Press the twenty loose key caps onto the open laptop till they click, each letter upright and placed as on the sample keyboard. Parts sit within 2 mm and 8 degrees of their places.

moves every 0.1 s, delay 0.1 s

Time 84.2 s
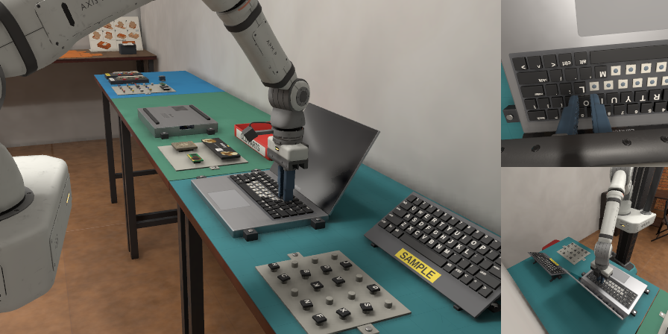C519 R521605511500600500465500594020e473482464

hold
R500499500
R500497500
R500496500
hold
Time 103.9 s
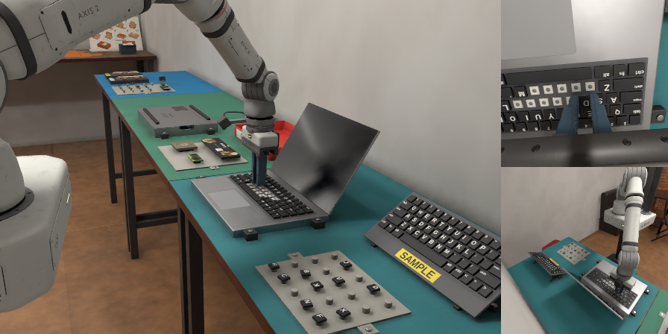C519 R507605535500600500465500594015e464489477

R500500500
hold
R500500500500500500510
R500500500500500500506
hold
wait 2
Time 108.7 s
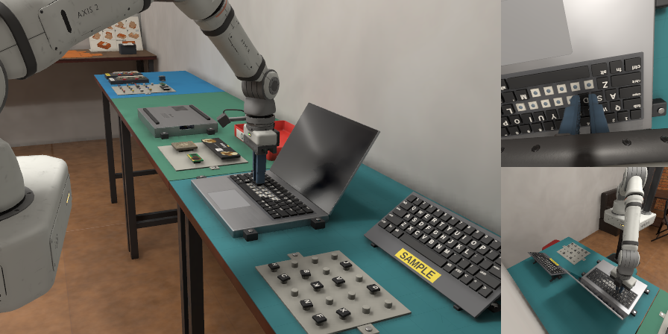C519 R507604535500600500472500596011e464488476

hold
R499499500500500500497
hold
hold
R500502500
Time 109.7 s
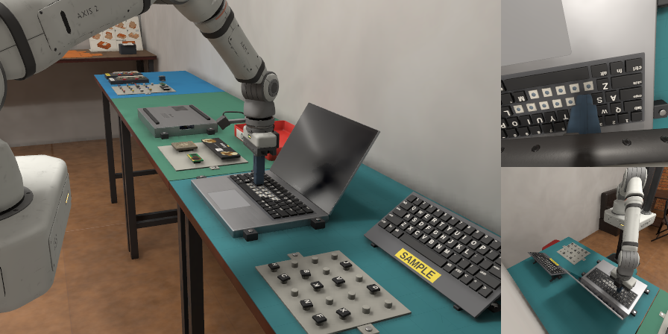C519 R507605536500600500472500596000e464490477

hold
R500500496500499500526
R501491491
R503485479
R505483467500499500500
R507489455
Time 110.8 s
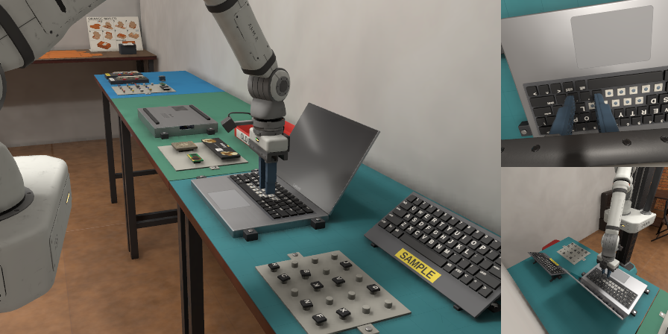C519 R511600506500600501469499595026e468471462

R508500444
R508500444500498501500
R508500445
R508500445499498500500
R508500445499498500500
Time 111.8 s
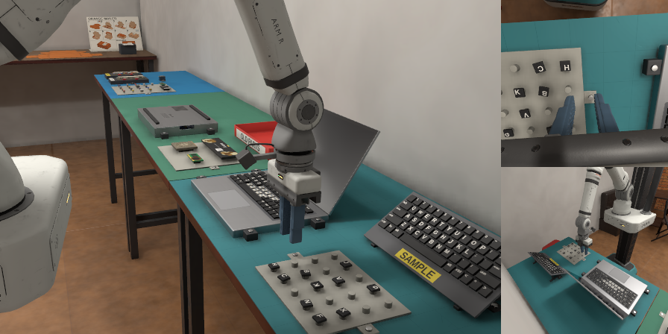C519 R519599448500600500462500593026e478459431

R509500444500498500500
R508500445500498500500
R508501445
R508504447499498500500
R507510454
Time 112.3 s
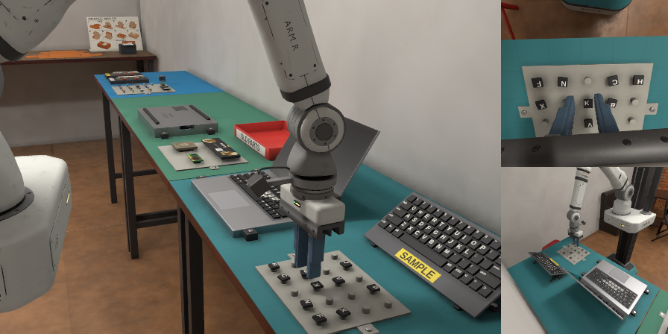C519 R523600419500600501459499591026e482458412

R505515465
R503517479500499500500
R501515491
R501510498
R500506500
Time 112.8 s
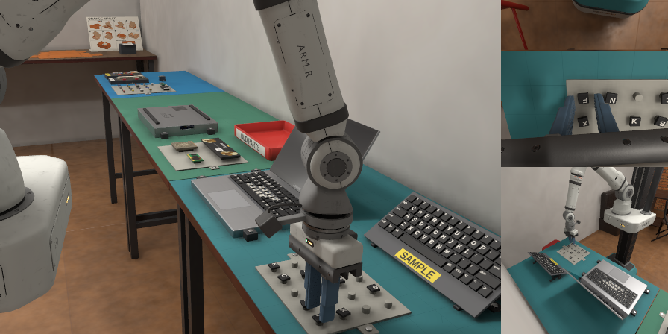C519 R525607404499600500457499590026e487463402

hold
hold
R500500500
hold
R500500500500500500495
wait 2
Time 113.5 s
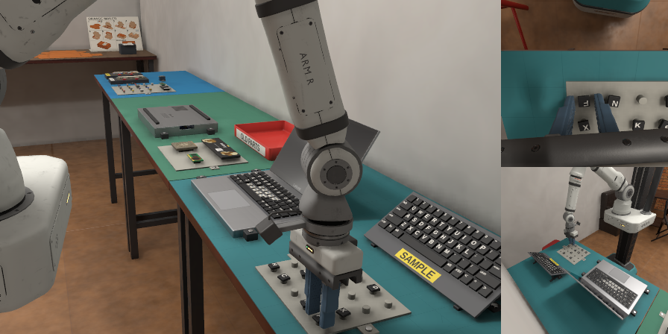C519 R525608404500600500457500590026e488464402

R500500500500500499495
hold
R499500500500500500495
hold
R500499500500500500495
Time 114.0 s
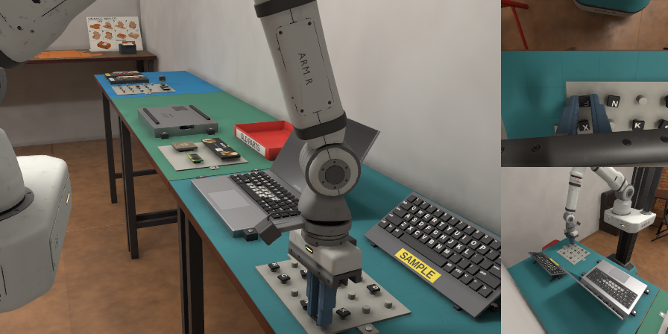C519 R525608404500600500457500590015e488464402

hold
R500496500
R499493501
R499490505
R498490511
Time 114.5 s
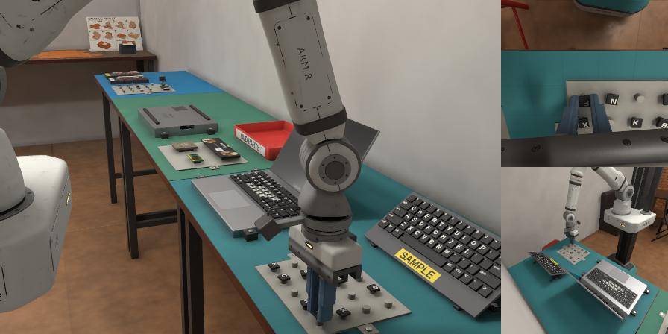C519 R525606404500600500457500590015e487463402

R498490518500501500500
R497491525
R495493533500501500500
R494496540
R493498547500501501500
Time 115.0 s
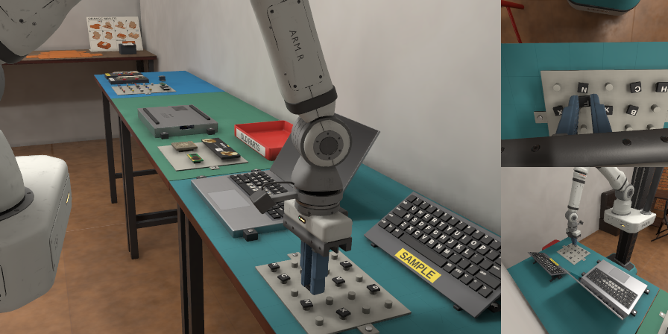C519 R523602416500600500459500591015e484460409

R493499552
R492500554500501500500
R492500555
R492500554501501500500
R492500554501501500500
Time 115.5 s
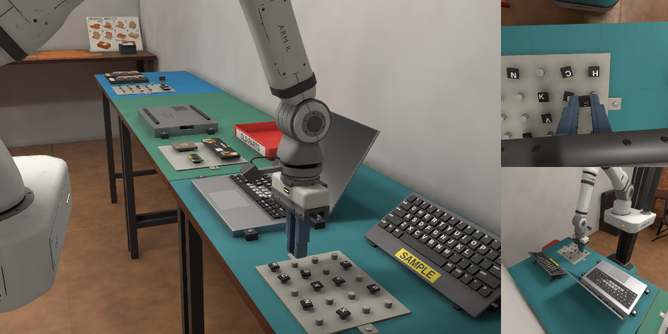C519 R520602444500600499460501592015e481460427

R492500555
R492499555500501500500
R492499555
R492500554
R492500554501501500500
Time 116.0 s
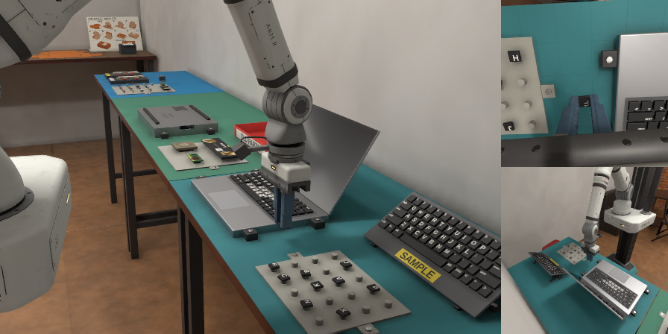C519 R516602472500600499461500592015e476464444

R492500554
R492500555500501500500
R493500555
R493500555
R493500554501501499500
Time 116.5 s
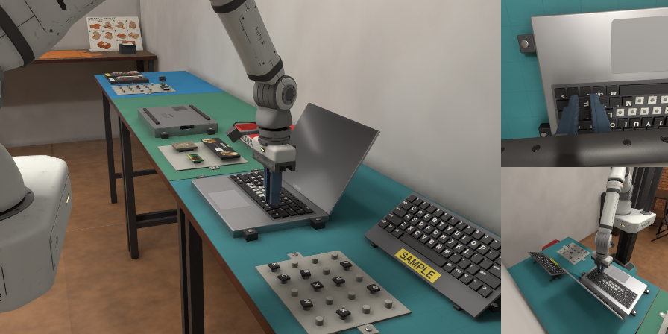C519 R513602500500600499463501593015e470471458

R493500550
R493500545501501500500
R494500538
R496501531500501500500
R497503524
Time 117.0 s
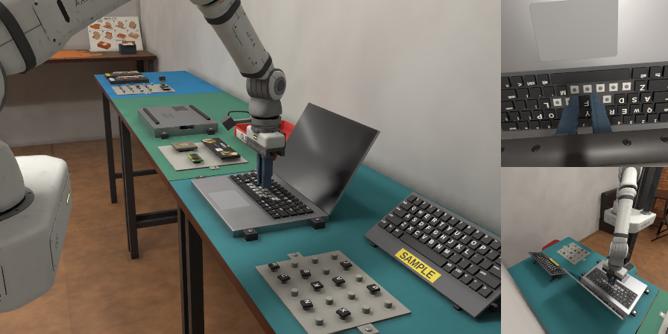C519 R509602524500600500464500593015e466480470

R497504518
R498505511
R499505506
R500505503
R500504501
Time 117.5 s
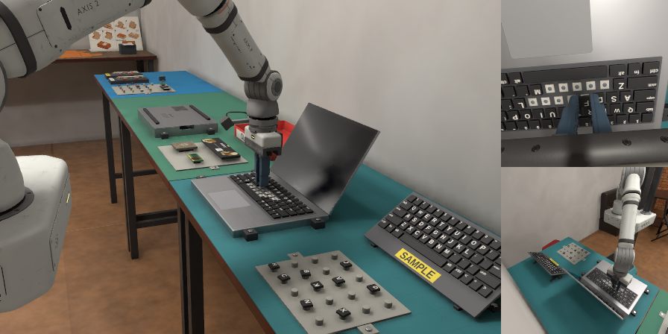C519 R509604531500600500465500594015e465486474

R500503500
hold
hold
R500500500500501500510
R500500500500501500506
hold
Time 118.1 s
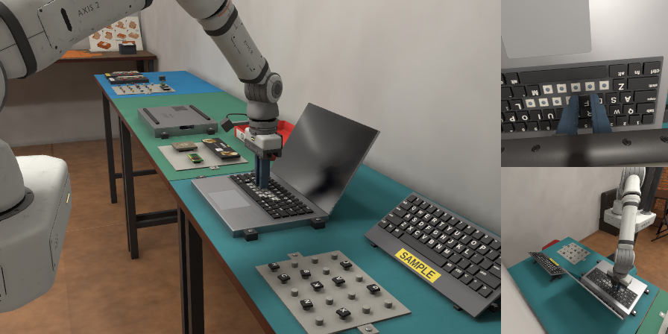C519 R509605531500600500465500594015e465487475

hold
hold
R500498500
R500496500
hold
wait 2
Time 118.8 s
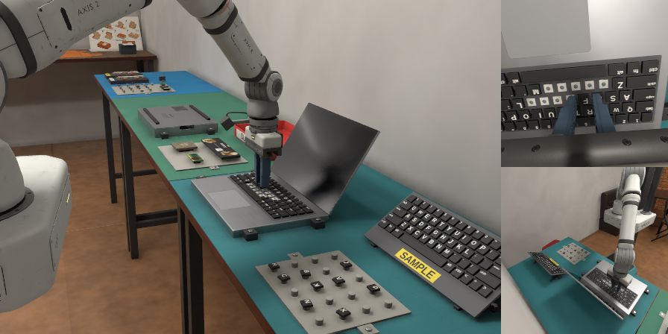C519 R509604531500600500465500594021e465486474

R499500500500500500495
hold
R500499500
R500499500500500500495
hold
R500500500500500500497
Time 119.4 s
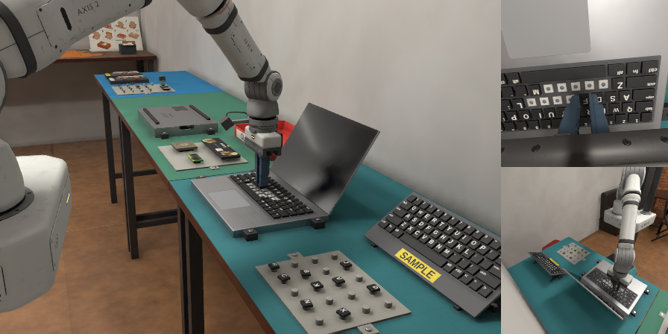C519 R509604531500600500465500594011e465486474

hold
R500500499500500500497
hold
hold
R500500500
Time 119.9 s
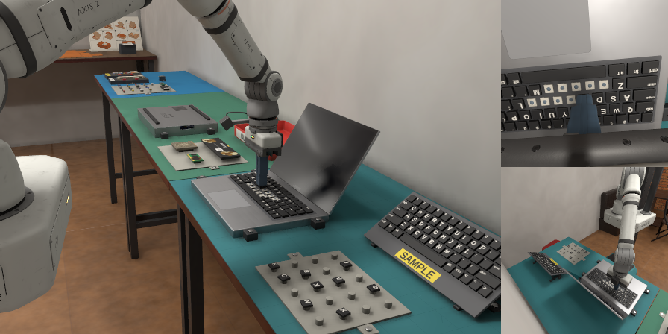C519 R509604531500600500465500594000e465486474

R500503500
R500506500
R500508500
R500509500
R500510500
hold
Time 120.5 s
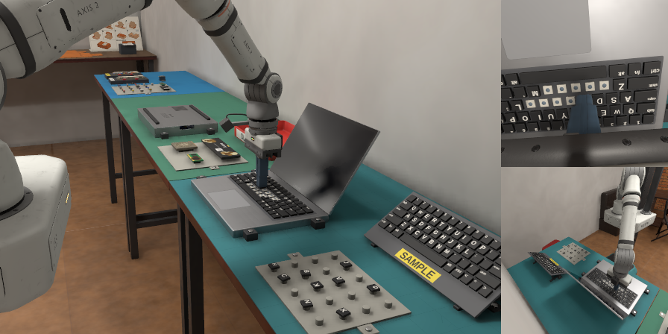C519 R509605531500600500465500594000e465487475

hold
R501500497500501500526
R503491492500503500500
R508485480500508500500
R512483469500513500500
R517490457500518500500
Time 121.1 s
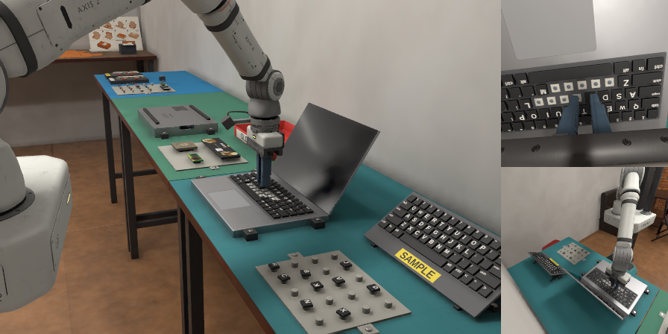C519 R510602527500600500470500595019e465483472

R520495450500521500500
R522497445500523500500
R521498445500523500500
R521500445500522500500
R522500445499522500500
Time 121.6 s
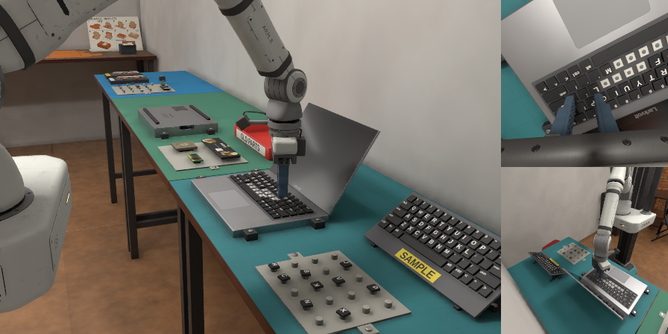C519 R520599502500600500507500600026e472473459

R522500445499522500500
R521500445500522500500
R521500445500523500500
R522499445499523500500
R522499445499522500500
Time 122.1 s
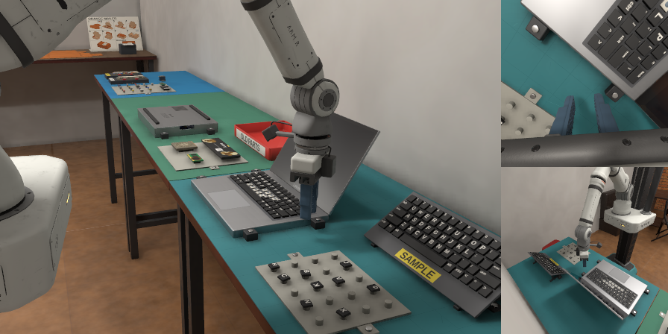C519 R530600473500600501545500589026e480469443

R521500445500522499500
R521500445500522499500
R522500445499522500500
R522502446499522500500
R521505447500522500500
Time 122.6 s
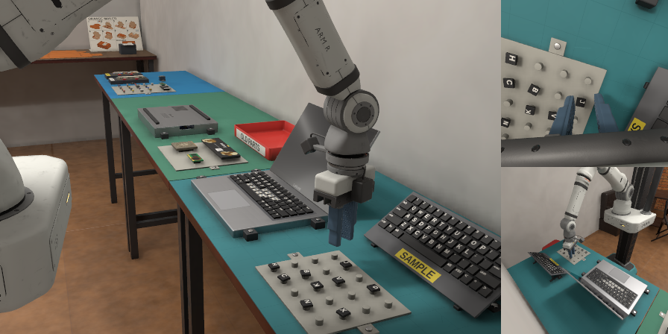C519 R541599445500600500576500565026e486468426

R517510455500520500500
R514514466499517500500
R508516481499511500500
R503515492500506499500
R501511498500503499500
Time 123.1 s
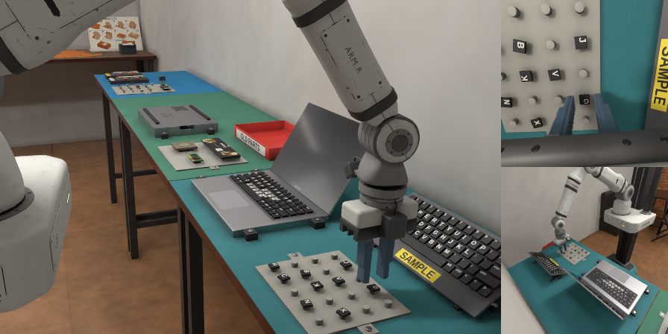C519 R549605424499600500593501537026e493473415

R500506500
R500502500
hold
hold
hold
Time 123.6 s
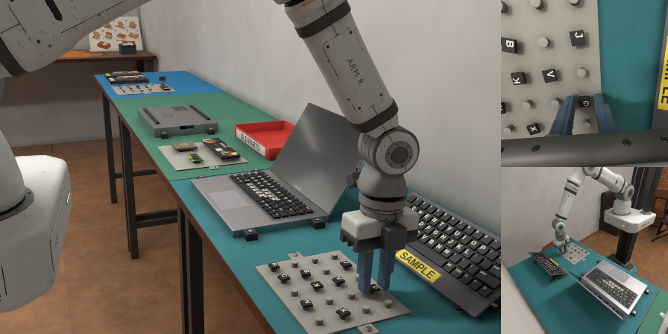C519 R549608423500600500594500535026e494475414

R500500501500500500495
hold
hold
R500500500500500500495
hold
R500499499500500500495
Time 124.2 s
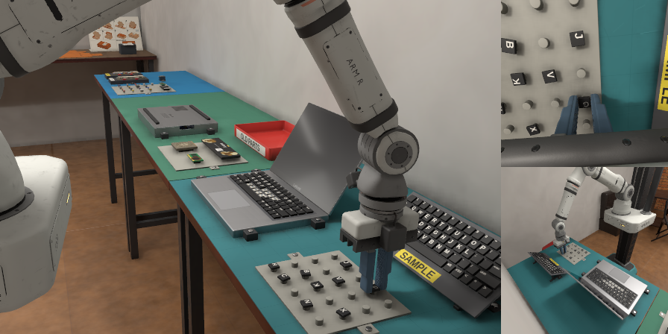C519 R549608424500600500594500535017e494476414

hold
hold
hold
R500497500500498500500
R499493501500496500500
R498490505500492500500
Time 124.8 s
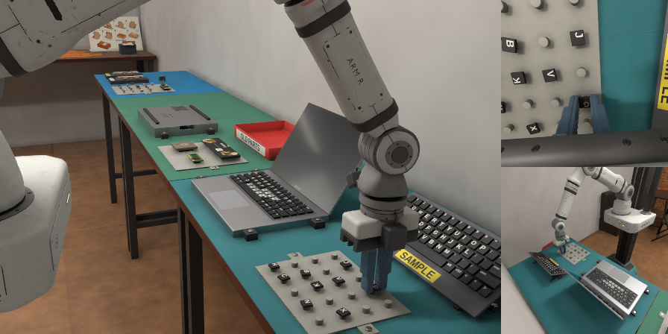C519 R549608423500600500594500535015e494475414

R496489511500488500500
R493490518500485500500
R490492524500483500500
R486493532500482500500
R484495539500482501500
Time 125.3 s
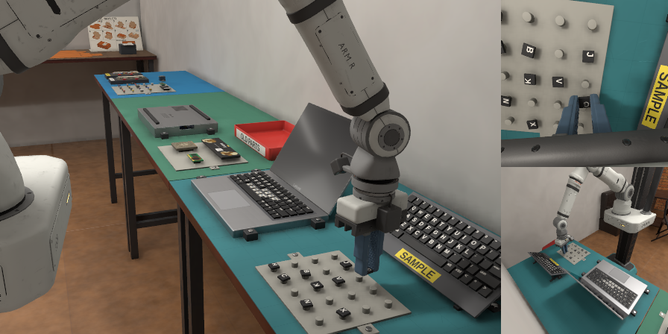C519 R547603429500600500585500552015e491471418

R482497546500482501500
R480499551500481500500
R478500553500481500500
R478500554501482500500
R479500554501482500500
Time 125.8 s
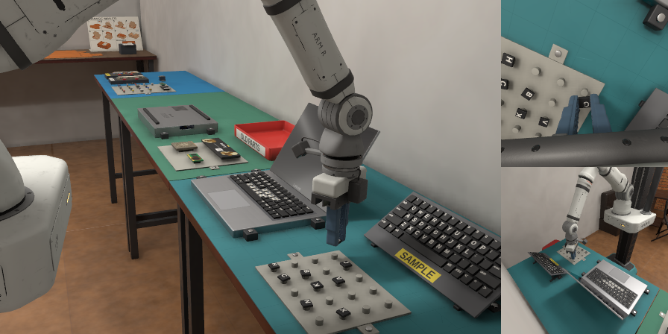C519 R538602454500600499561501579015e485469433

R479500553501482500500
R478500553500482500500
R479500554500482500500
R479500554500482501500
R479500553500482501500
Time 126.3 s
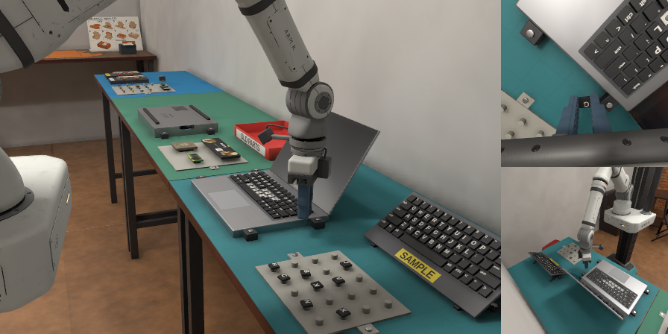C519 R528602479500600500536500593015e478471449

R479499553501481500500
R479500552501481500500
R480500549501482500500
R482500544500482500500
R485500537500482500500
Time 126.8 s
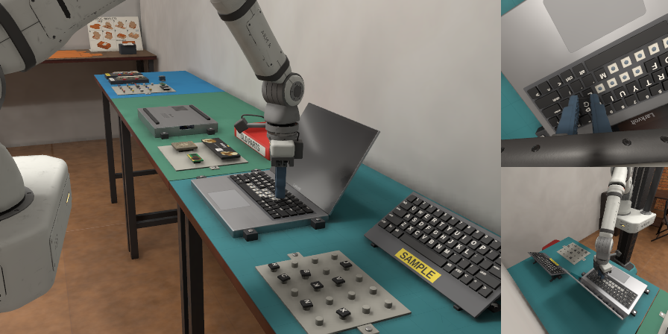C519 R517602509500600500500500600015e471477463

R488501531500482500500
R491503523501484500500
R493504518501487500500
R495505511500491500500
R497505507500494500500
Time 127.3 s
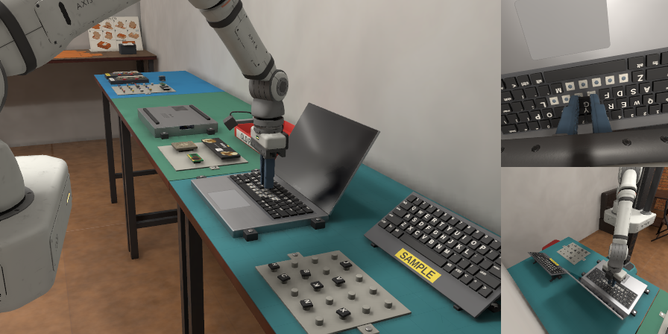C519 R511603525500600500471500596015e466482471

R499505503500497500500
R500504500
R500503499
R500501500
hold
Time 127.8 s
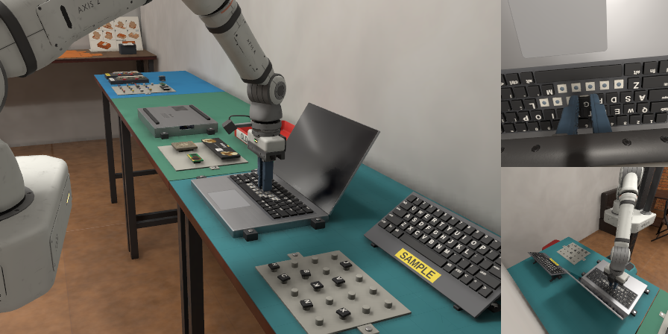C519 R510605526500600500465500594015e466485472

R500500500
R500500500500500500510
R500500500500500500506
hold
hold
hold
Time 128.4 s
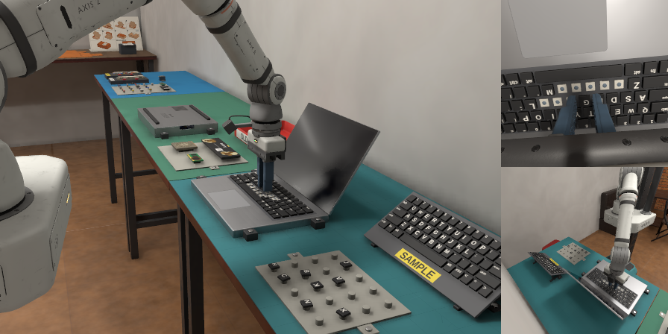C519 R510605526500600500465500594021e466485473

R500498500
R500496500
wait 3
R500500500500500500495
hold
hold
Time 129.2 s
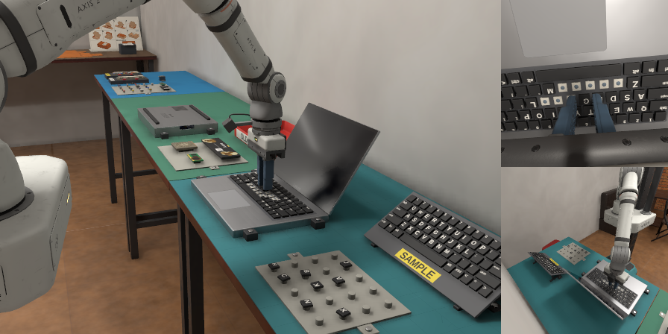C519 R510604526500600500465500594021e466484472

R500500500500500500495
hold
R500500500500500500497
hold
R499499500500500500497
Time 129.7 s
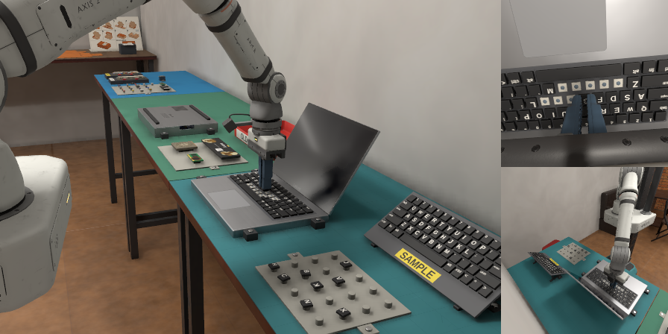C519 R510604526500600500465500594007e466484472

hold
hold
R500501500
R500503500
R500506499
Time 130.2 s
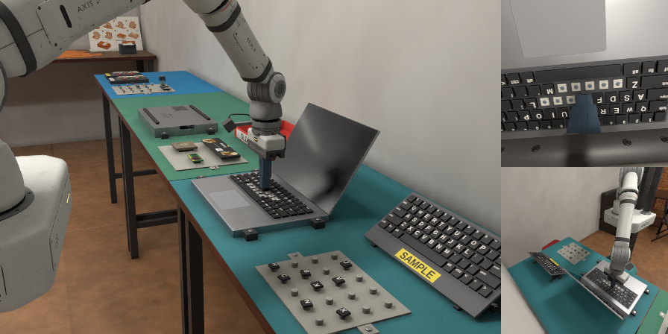C519 R510604526500600500465500594000e466484472

R500508499
R500509499
R500510500
hold
hold
R500500496500500500526
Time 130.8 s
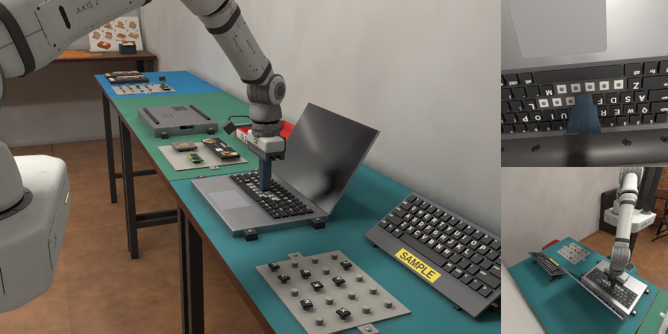C519 R510605526500600500465500594000e466485473

R500491491
R501485478
R501483467
R501489455
R501495449
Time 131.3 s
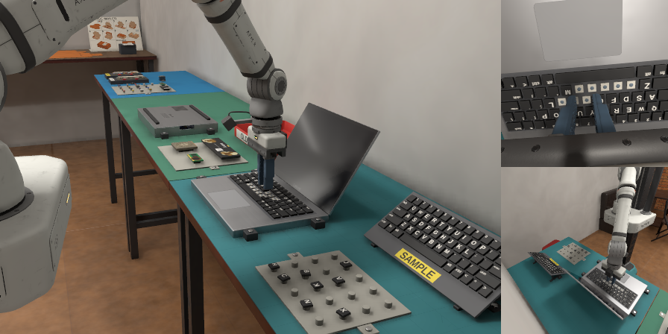C519 R510602521501600500465500594021e466478468

R501498445
R500499444
R501500444499500501500
R501500445
R501499445
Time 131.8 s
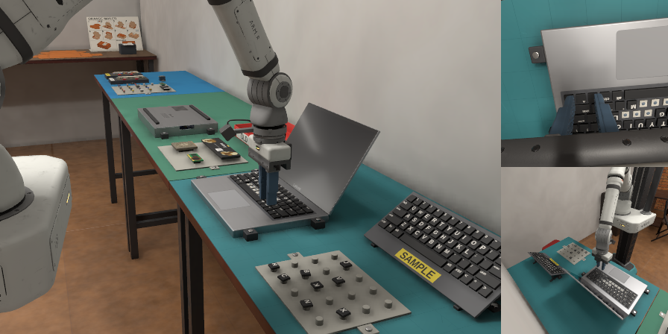C519 R510600494501600501465500594026e469466455

R500499445
R501500445
R501500445
R501502445
R501504447500500500500
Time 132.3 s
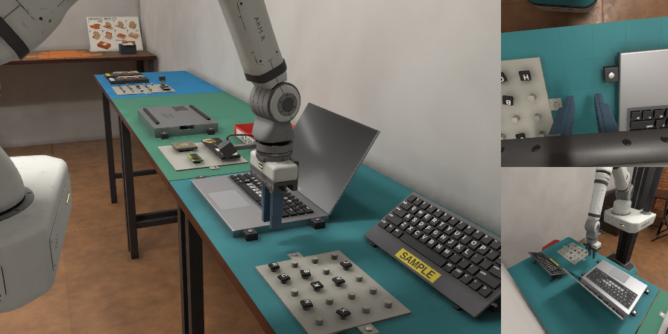C519 R511600462500600500465500594026e473459440

R501510454
R501515465
R500517479
R500515491
R499511498
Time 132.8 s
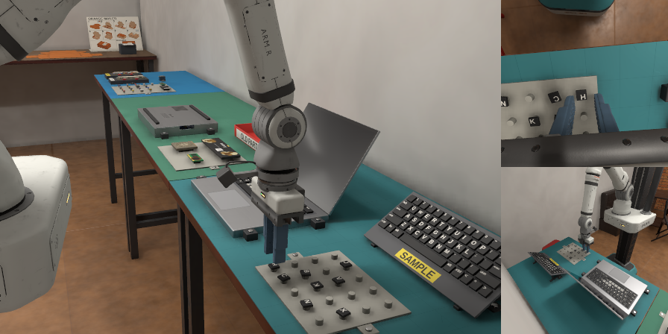C519 R511605441500600500466500594026e479460429

R500507500
hold
hold
hold
R500500500500500500495
hold
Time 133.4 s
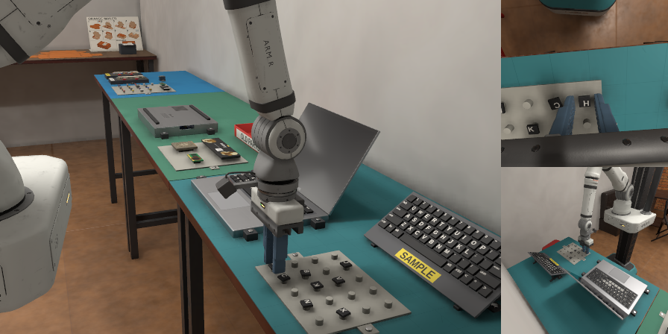C519 R511608441500600500465500594026e481462429

hold
R500499500500500500495
hold
R499500500500500500495
hold
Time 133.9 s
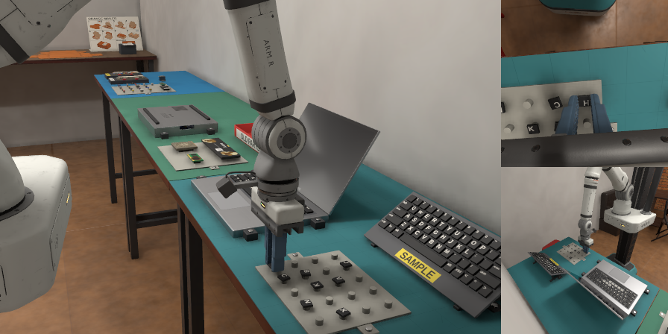C519 R511608441500600500465500594015e481462429

hold
R500498500
R500495500
R500492502
R500490507
R500489515
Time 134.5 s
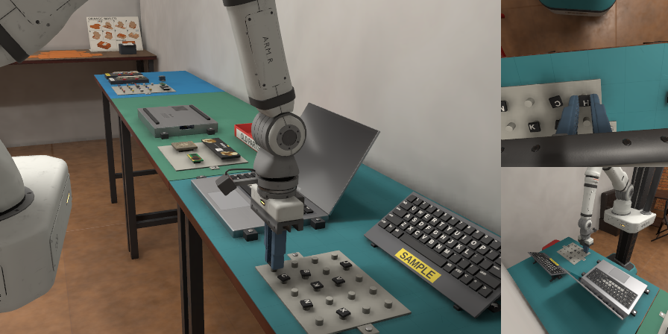C519 R511607441500600500465500594015e480461429

R500490522
R500492529
R500494536
R500496543
R501498549
